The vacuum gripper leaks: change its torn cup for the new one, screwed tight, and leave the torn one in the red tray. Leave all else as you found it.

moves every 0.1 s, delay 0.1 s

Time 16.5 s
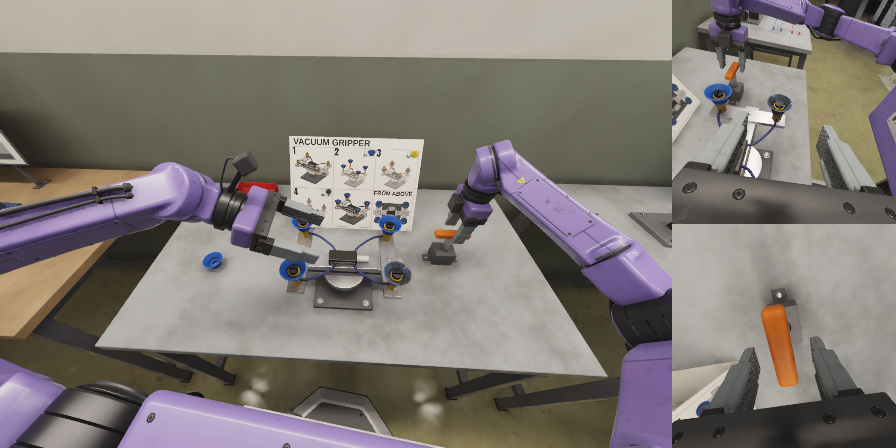C548 R582620349500600500495500400055e616579274 L494576310591540495495500400074e375553265 E509548

R500522500
R500512500
hold
R500501500500500500460
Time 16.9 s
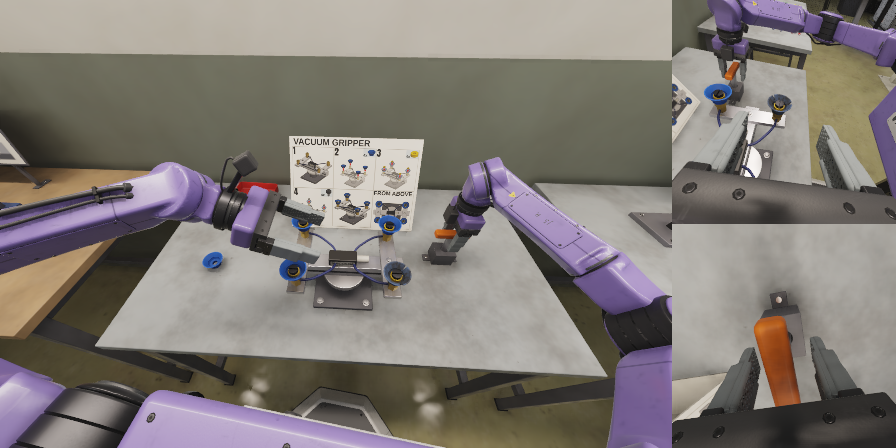C548 R582628349500600500495500400055e616584273 L494576310591540495495500400074e375553265 E509548

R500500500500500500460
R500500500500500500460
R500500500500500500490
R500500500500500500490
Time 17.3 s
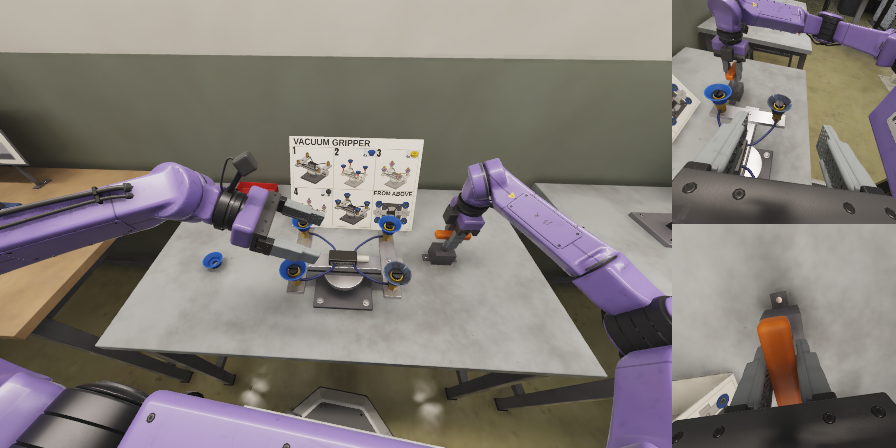C548 R582628349500600500495500400028e616584273 L494576310591540495495500400074e375553265 E509548

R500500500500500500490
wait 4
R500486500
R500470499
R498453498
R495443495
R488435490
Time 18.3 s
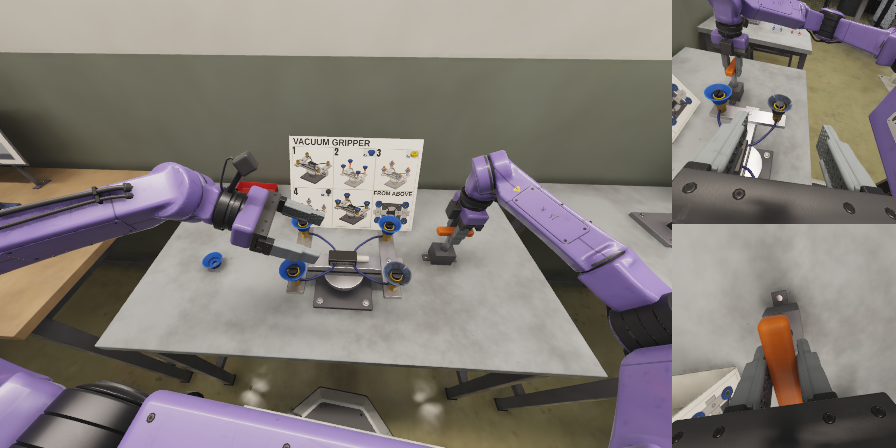C548 R582621349500600501495501400029e616580273 L494576310591540495495500400074e374553265 E509548

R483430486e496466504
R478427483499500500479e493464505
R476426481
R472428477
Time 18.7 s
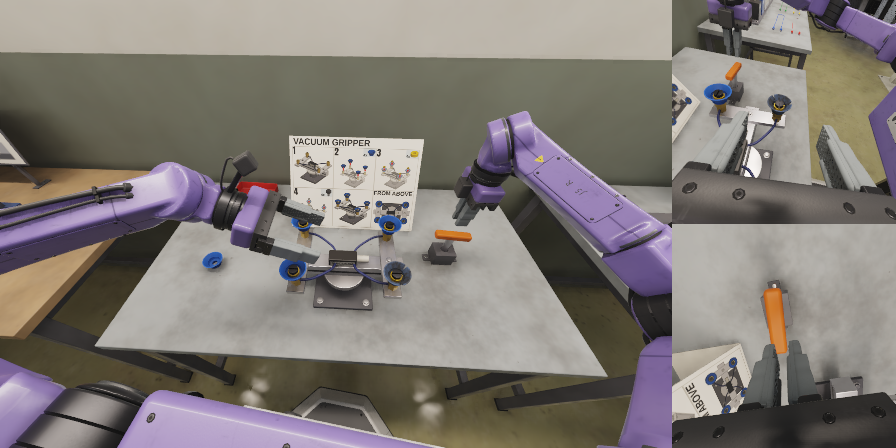C548 R578601346500600501495501400000e616570274 L494575310591540495495500400074e375553265 E509548

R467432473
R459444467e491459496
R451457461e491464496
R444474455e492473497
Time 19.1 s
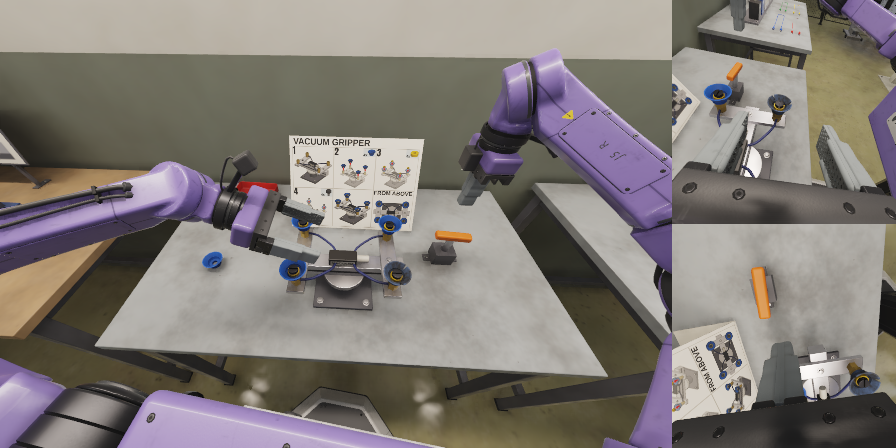C548 R568579338500600501495501400000e613557275 L494575310591540495495500400074e375553265 E509548

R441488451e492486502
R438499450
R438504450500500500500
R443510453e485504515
